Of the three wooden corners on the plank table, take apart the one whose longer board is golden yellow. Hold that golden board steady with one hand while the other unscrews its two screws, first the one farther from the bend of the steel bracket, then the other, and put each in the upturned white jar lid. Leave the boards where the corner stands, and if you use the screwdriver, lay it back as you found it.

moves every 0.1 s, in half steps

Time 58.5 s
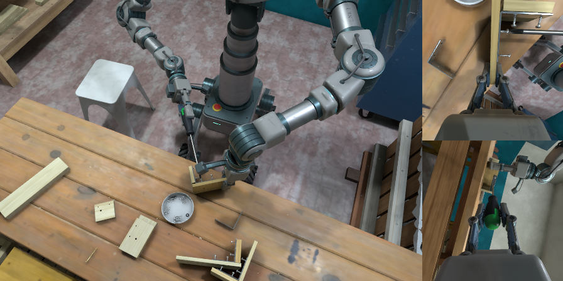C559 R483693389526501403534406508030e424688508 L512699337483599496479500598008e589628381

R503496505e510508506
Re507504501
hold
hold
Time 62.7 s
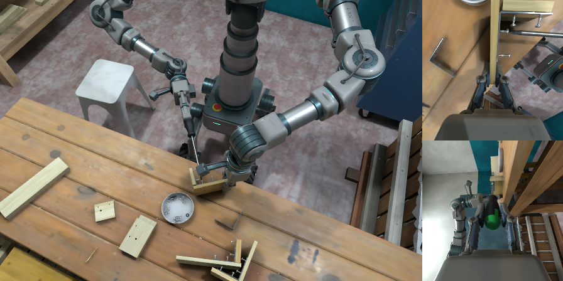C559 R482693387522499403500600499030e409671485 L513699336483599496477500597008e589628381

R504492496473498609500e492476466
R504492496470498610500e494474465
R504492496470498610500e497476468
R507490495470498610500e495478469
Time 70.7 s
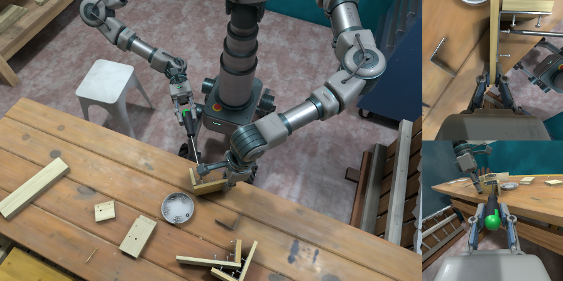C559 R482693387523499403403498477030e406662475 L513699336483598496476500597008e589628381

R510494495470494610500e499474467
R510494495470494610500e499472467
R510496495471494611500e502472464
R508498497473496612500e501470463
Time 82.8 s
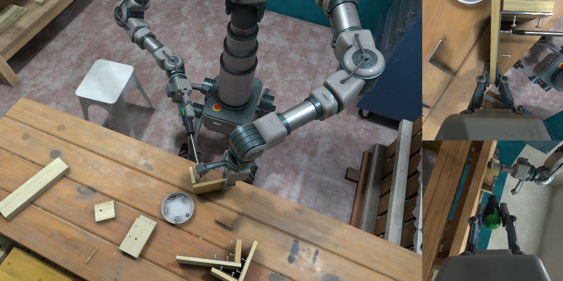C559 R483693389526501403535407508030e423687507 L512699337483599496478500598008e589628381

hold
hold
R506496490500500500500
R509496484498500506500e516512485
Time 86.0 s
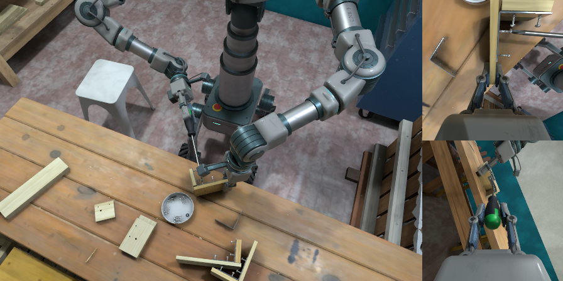C559 R483693388525499403473404494030e406654466 L513699336483599496476500597008e589628381

R505498494473498612500e508468461
R504498493472498604500e509468460
R502496494483498565500
R504494493493498526500
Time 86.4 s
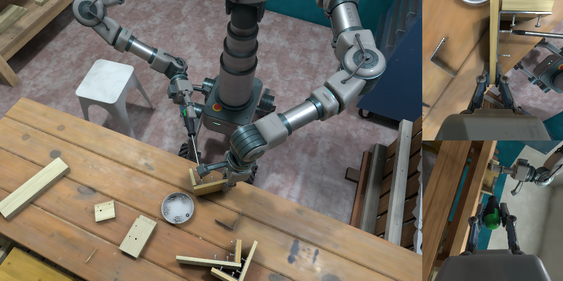C559 R483694388525502403540409509030e407649460 L513699336483598496476500597008e589628381

hold
hold
R500494503
R499494510500498494500
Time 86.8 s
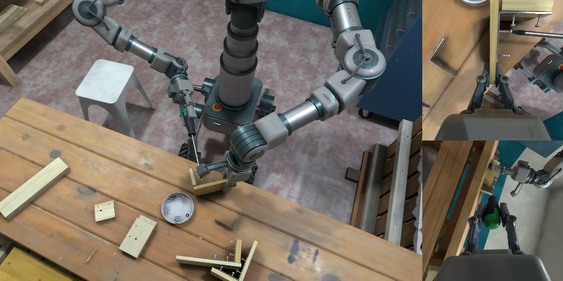C559 R483694389525502403542410509030e407649460 L513699336483598496477500597008e589628381

R501492508510498455500e496504510
R502490504522498412500e494512519
R500492500526500395500e495522527
R500494500527500391500e496526529
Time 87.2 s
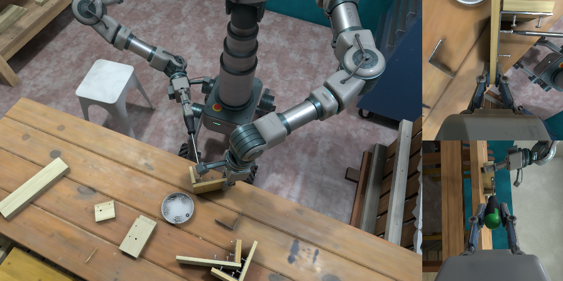C559 R483693390526501403488401496030e405652465 L512699336483599496478500598008e589628381

R499494499529500389500
R499494499530500390500
R499496499532500389500e499520523
R500498500532500389500
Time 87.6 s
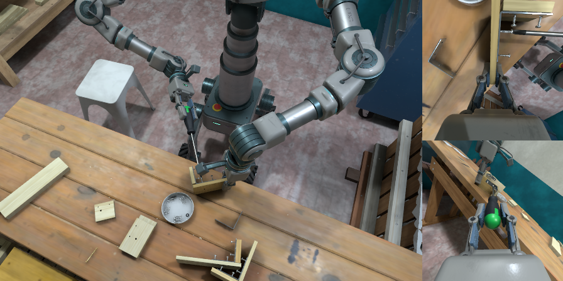C559 R483692389525498403425437482030e405658471 L512699336484599496478500598008e589628381

R500500500532498389500
R500498500532496389500e500514521
R500498500532496389500
R501498499530496390500
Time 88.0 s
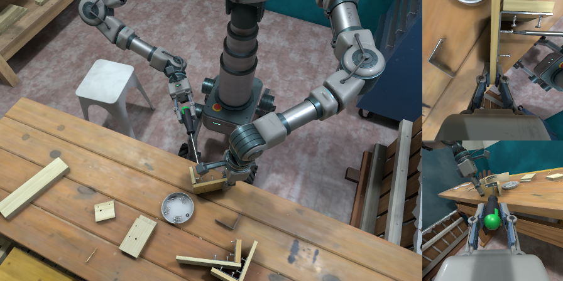C559 R482692389523498403407530477030e405662477 L513699336484599496478500598008e589628381

R503500500529496389500e503516518
R503500500529496389500
R503498500529496389500
R503498500529498389500e505516518
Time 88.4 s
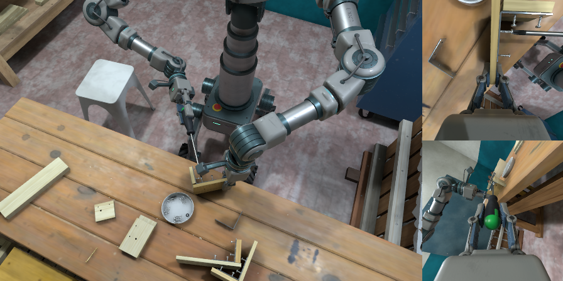C559 R481693389523499403463592490030e406667483 L513699336484599496478500598008e589628381

R504498501529498389500
R504500501529498389500
R504500501532498389500e508518518
R506500500532498389500
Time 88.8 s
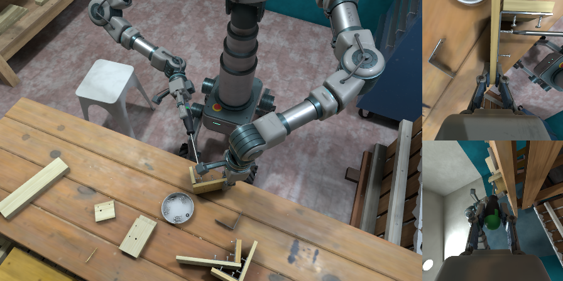C559 R481693389522500403545589510030e408671488 L512699336484599496478500598008e589628381

R507500501530498390500e511518518
R507500501530498390500
R507500501532496389500e512518519
R507500501530496388500
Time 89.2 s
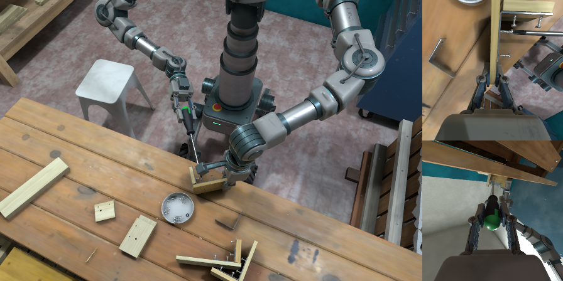C559 R482694389523500403595521522030e411676493 L513699336484599496478500598008e589628381

R509498502530496388500e515520522
R509496502529496389500e515518522
R507494501529496389500
R507494501526496398500
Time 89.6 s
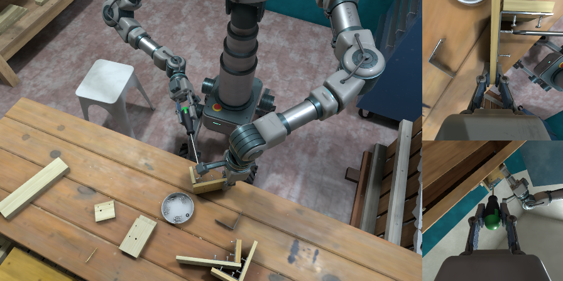C559 R483694390524501403583447519030e416681500 L513699336484599496478500598008e589628381

R504494501516498437500
R504494501504498477500
hold
R506496500500498500500
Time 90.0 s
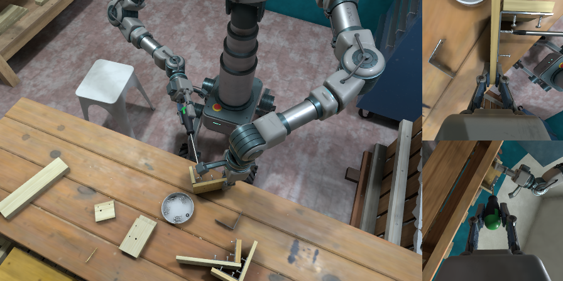C559 R483694390525501403556418513030e418683503 L512699337483599496478500598008e589628381

hold
hold
R505496491
R507496483498498509500
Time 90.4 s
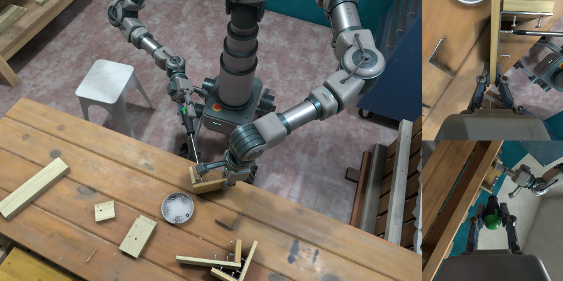C559 R483694389525501403556418513030e418683502 L513699336484599496478500597008e589628381

R508496485487498548500e488488462
R505498491477498589500e476474455
R502496494471496608500e473470455
R502496494471496614500
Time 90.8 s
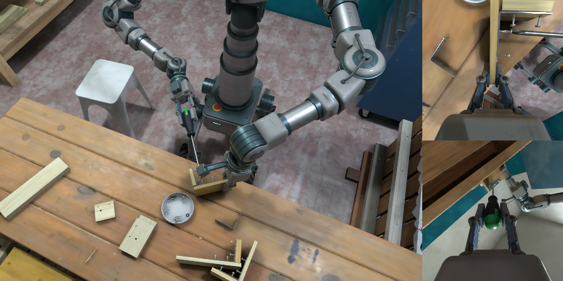C559 R483694388523501403590462521030e414679496 L513699336483598496476500597008e589628381

R504494493471496614500
R502494491471496614500e483470459
R504494493471496614500e483468459
R504492493470496615500e485472460
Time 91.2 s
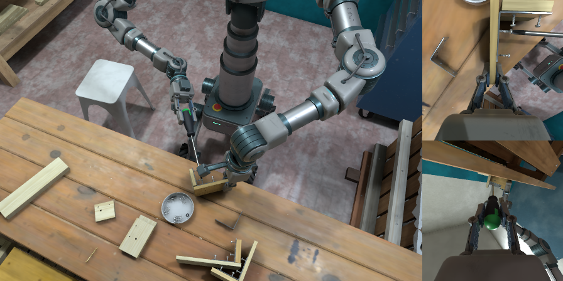C559 R482694388521501402587546519030e411674489 L513699336483598496476500597008e589628381

R505492494471494614500e486474464
R504492493471496614500e488474465
R504492493473498615500e491474465
R502492494473498615500e491474465
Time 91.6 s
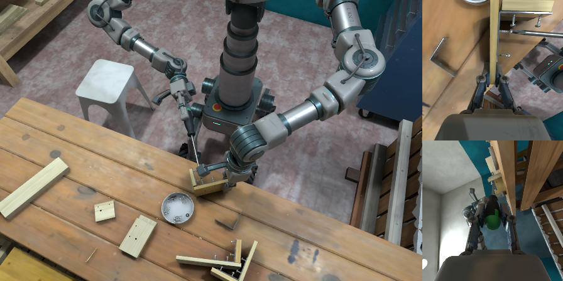C559 R482693388522500402521598504030e408669484 L513699336483599496476500597008e589628381

R502494494470498615500e492474466
R504494493470498615500
R505490494470498615500
R507490495470498612500e498474463
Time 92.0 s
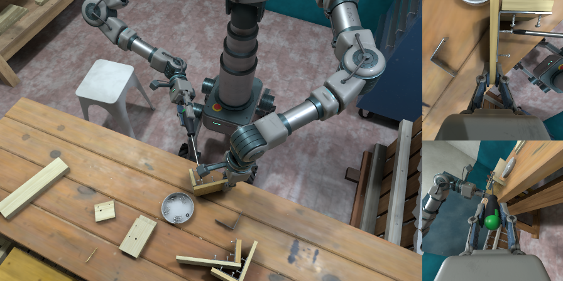C559 R482693388523500403440579486030e406664479 L513699336483598496476500597008e589628381

R507490495467498612500e498472460
R508490494467498612500e501474463
R508490494467496612500e501476466
R510490495469494614500e501474466
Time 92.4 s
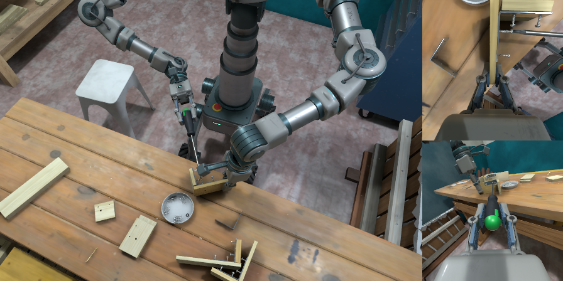C559 R482693388523500403404515478030e406659472 L513699336483598496476500597008e589628381

R510492495469494614500e502472464
R510494495469494614500e503470463
R510496495470494615500e505470461
R510498495470494615500e505468461
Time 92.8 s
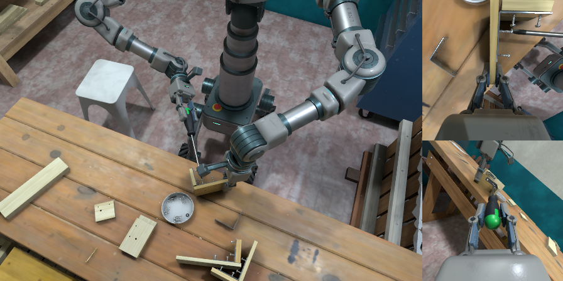C559 R483692388523499403427434483030e406654466 L513699336483599496476500597008e589628381

R508498494471494614500e508466461
R507498495471496614500e509466460
R504498496470498615500e512466460
R504498493472498607500
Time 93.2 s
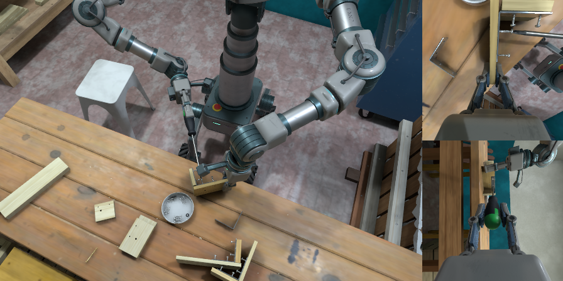C559 R484693389525500403503400500030e408649459 L513699336483598496476500597008e589628381

R504496493483498568500
R502494494493498526500
R502494494496498507500
hold
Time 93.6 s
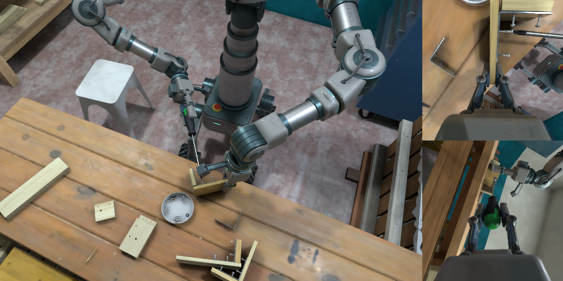C559 R484694388525502403541409509030e408646456 L513699336483598496476500597008e589628381

R502494494
R500492500
R498492509
R497494513
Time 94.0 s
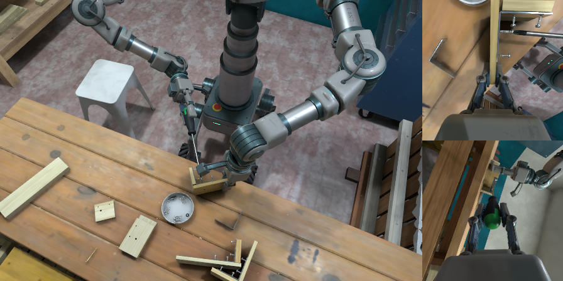C559 R483694389525502403541409509030e408646457 L512699336483598496478500597008e589628381

R497492516498498496500
R497480519506500466500
R497468519514502433500e482502527
R497470513519506418500e489510525
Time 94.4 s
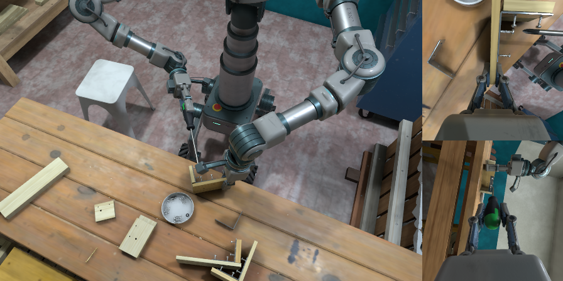C559 R483690393525501403516401503030e405647461 L512699337483599496479500598008e589628381

R497478503519512415500e500524518
R500484494515520414500e510538509
R500488484512524414500e520546502
R501490477509524414500e530550497
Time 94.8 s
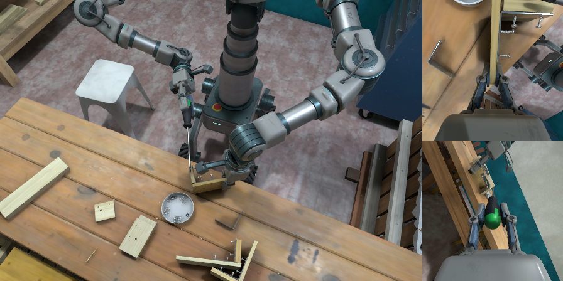C559 R482687392515499401459409495030e407654464 L512699337483599496479500598008e589628381

R503492473506524415500e534552495
R505494467502526413500e541552490
R503494463498526412500e547552489
R505496459492526413500e552552490
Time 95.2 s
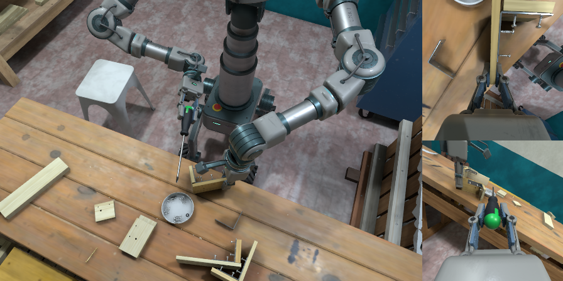C559 R483686384492499400408462508030e415666463 L512699337483599496479500598008e589628381

R506498457488526420500e556550488
R506496454491526452500e557536475
R504496450496524483500
R493502435499522499500
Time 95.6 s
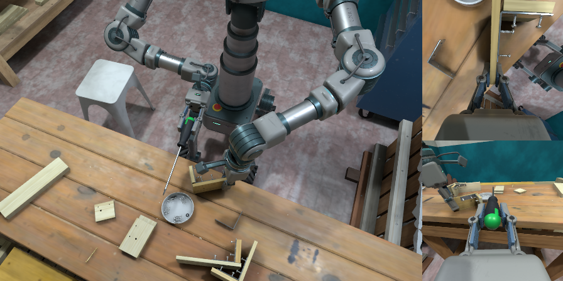C559 R483686373472499404404501528030e428674458 L512699337483599496479500598008e589628381

R481508422499520501500
R474512415497518503500
R474514418499516504500
R477518429500514503500e543492463
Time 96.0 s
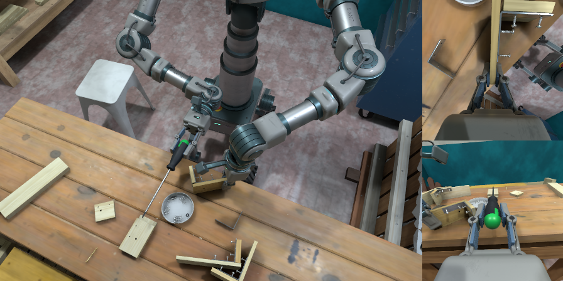C559 R478689354458497409409500542030e438675450 L512699337483599496479500598008e589628381

R482524444499510501500e541494469
R490532469
R495536490501500501500
R499530499501500501500
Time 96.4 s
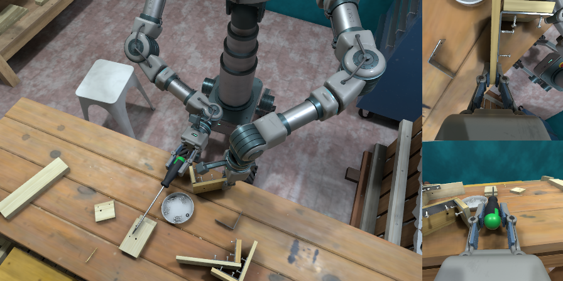C559 R475696346453496412412501547030e445675446 L512699337483599496479500598008e589628381

R499518501
R500510503
R500502503503500500510
R500498503501500499509
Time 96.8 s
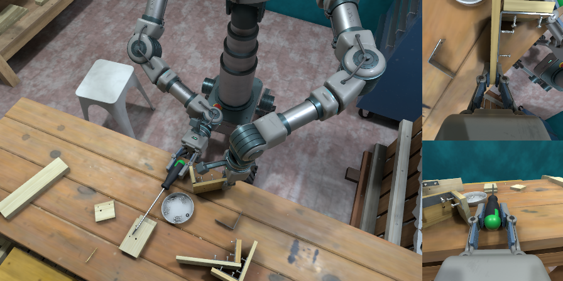C559 R475700346453495412412500547033e447676446 L512699337483599496479500598008e589628381

R499496501
hold
hold
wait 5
R497496503
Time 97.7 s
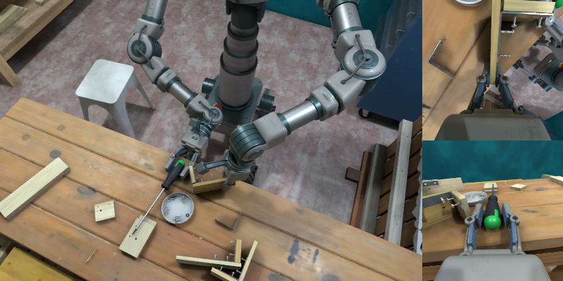C559 R475700346453496412412500547040e446676446 L512699337483599496479500598008e589628381

hold
R497496503
hold
hold
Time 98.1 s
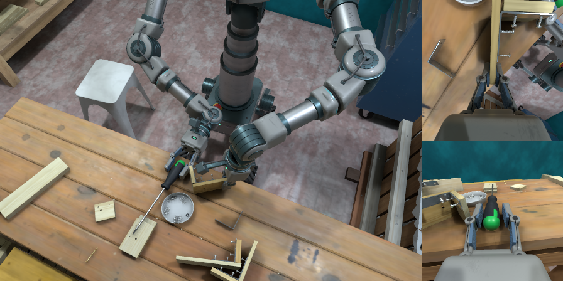C559 R475700346453496412412500547040e446676447 L512699337483599496479500598008e589628381

R510476522
R520454544
R528454559
R531466562500498500500
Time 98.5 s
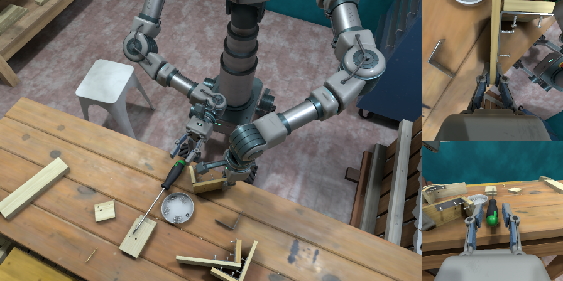C559 R480692356454497411411500546040e443676449 L512699337483599496479500598008e589628381

R529480542499490492500
R524492516498482485500
R520498499499476480500e476490506
R519500493497472479500e472486505
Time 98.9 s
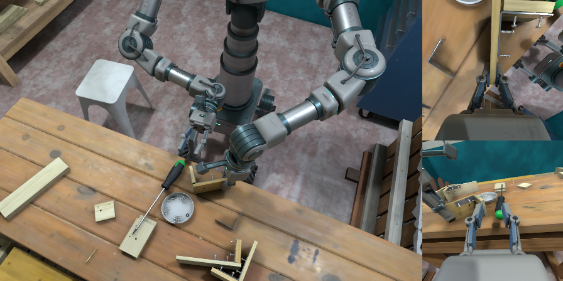C559 R485691358467501405406511532040e438676451 L512699337483599496479500598008e589628381

R519500490497470479500
R519502490499470477500
R519500490499472477500
R519500490499472477500
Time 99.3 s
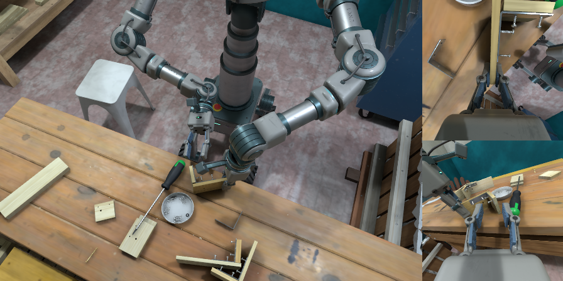C559 R490692356489503401405528511040e433674453 L512699337483599496479500598008e589628381

R521498492499470477500
R518498492497470479475
R518498492497472479500
R519500490500472479500
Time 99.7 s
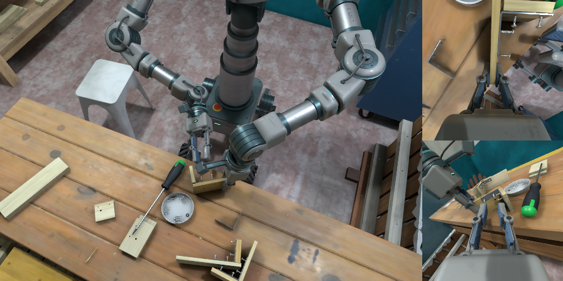C559 R494693353511502401411544491015e428672455 L512699337483599496479500598008e589628381

R522498487499474480500
R520498480499478483500
R524498470499486492500
R522498463
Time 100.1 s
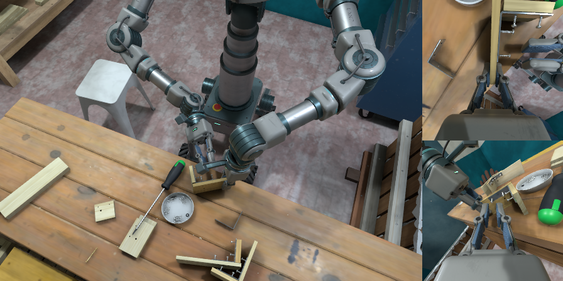C559 R499693348525500403417552479015e430672454 L512699337483599496479500598008e589628381

R514496475
hold
hold
hold
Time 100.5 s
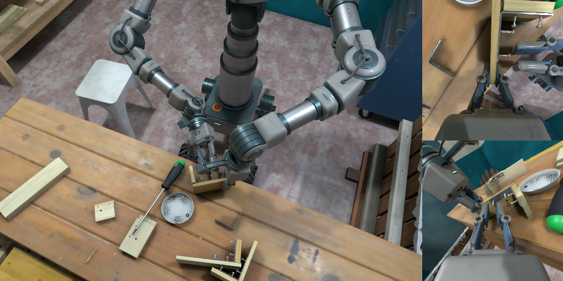C559 R500693345525500403417552479015e432672451 L512699337483599496479500598008e589628381

R501494493
R505492483500502500500
R506492481
R503494487500502500500
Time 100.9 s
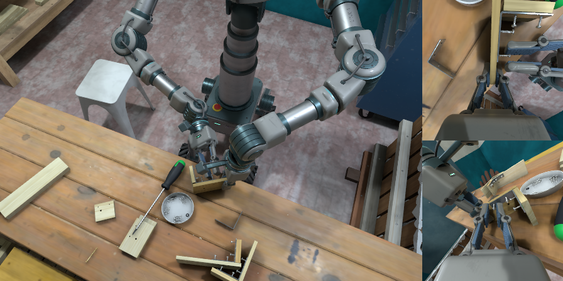C559 R501692341524500403417552480015e434671449 L512699337483599496479500598008e589628381

R500496494
R500496500500500500486
hold
hold
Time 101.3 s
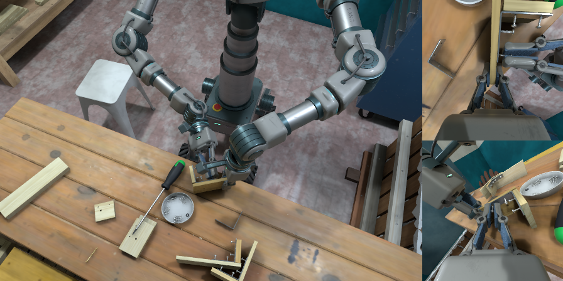C559 R501692340523500403417552480005e435671449 L512699337483599496479500598008e589628381

hold
hold
hold
R500496503498500506500
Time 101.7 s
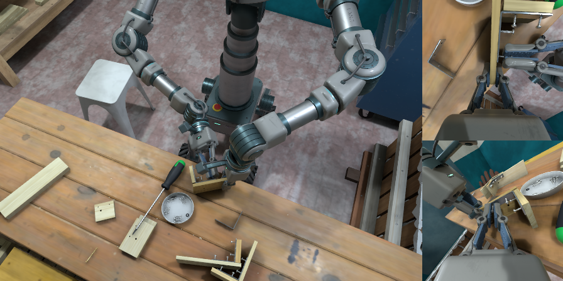C559 R501692341524500403417552480005e435671449 L512699337483598496479500598008e589628381

R500496503491500537500e497478482
R500496503482500572500
R499496501478500585500
R500498503478500588500
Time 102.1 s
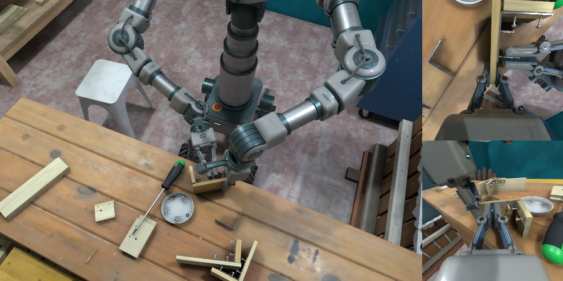C559 R501692341523500403403508477005e434665444 L512699337483599496479500598008e589628381

R500496503477500589500e501458469
R500496503477500589500
R499496501480500589500
R500496503478500588500
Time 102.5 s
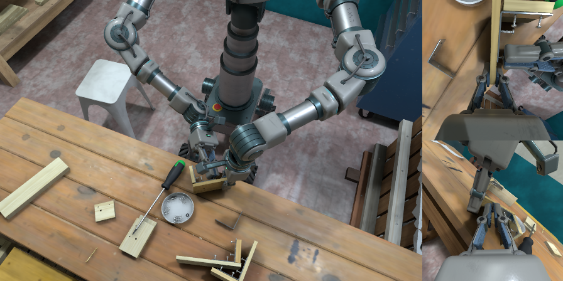C559 R501692341523500403421441481005e434657438 L512699337483599496479500598008e589628381

R500496503477500589500e512460471
R500498503477500589500
R500496503478500588500
R500496503481500582500
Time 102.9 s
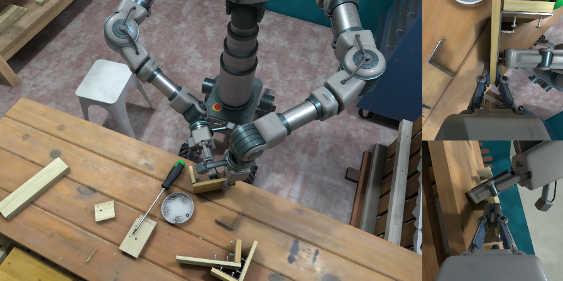C559 R501692341523500403485401496005e436648433 L512699337483599496479500598008e589628381

R499496504487500550500
R499496507495500517500
R498496509
R498496509
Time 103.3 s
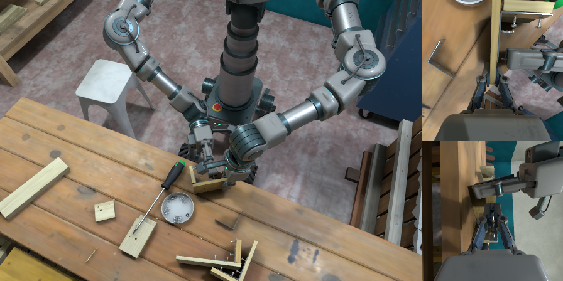C559 R501692342523500403500400500005e436645431 L512699337483599496479500598008e589628381

hold
hold
hold
R497490516503498497500e492490501
R489482528505494494500e473478506
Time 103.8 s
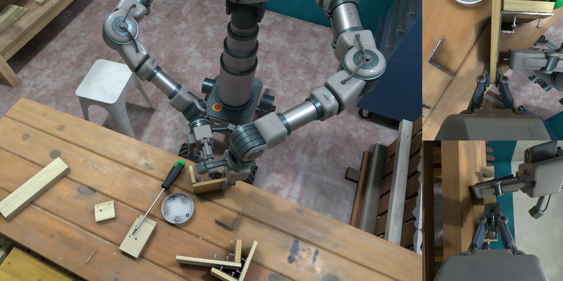C559 R501692343524501403499400499005e435644432 L512699337483599496479500598008e589628381

R466466523513484498500
R447450512521472503500
R438444504524468506500
R437446495523472510500
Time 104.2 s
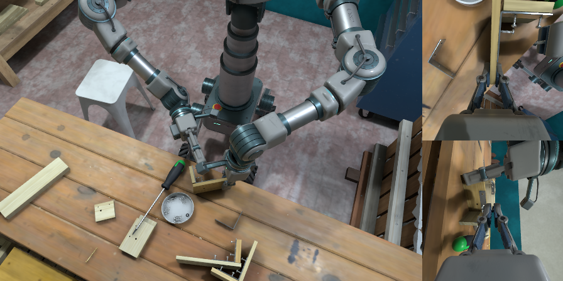C559 R491683346540514409501401485005e421629437 L512699337483598496479500598008e589628381

R447458475524474516500
R459472456524478521500
R468488434526484525500
R475498419529488528500
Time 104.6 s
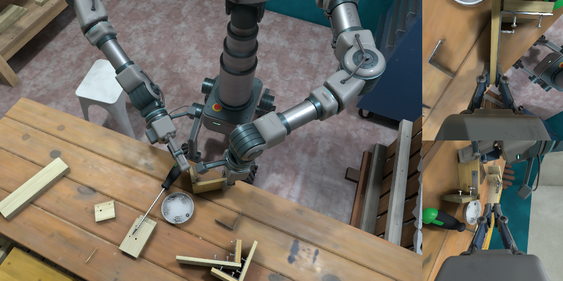C559 R481677337550536422519407469005e418618439 L512699337483599496479500598008e589628381

R479508418531494528500
R483514426536500526500
R488526450544504523500
R494538476547506520500
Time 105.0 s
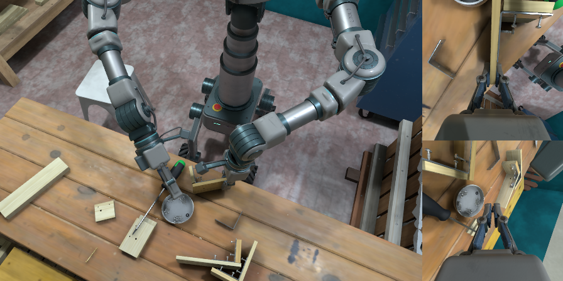C559 R477681321543566438535424445005e433620428 L512699337483599496479500598008e589628381

R500546494529506512500
R503546503
R503528505
R500508506500500500500
